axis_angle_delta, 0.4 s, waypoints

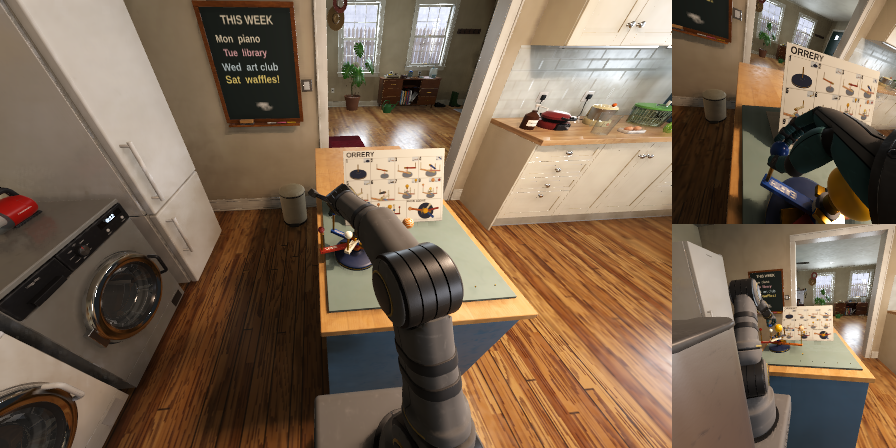R 642 108 1029, 36 35 -87, 80 -60 9, 17, tips 12 25 104, 19 54 105, 5 56 105. Base. Head -5 39. Camera 25 152 1479, 77 -7 -63, -9 -100 0

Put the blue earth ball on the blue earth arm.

position: 0.0 0.0 -0.3; gripper: 0.2; thumb: 0.1 1.2 -0.3; index: -0.1 -0.6 -0.2; middle: 0.0 -0.6 -0.2
base: 0.0 0.0 0.0
head: 0.1 0.0
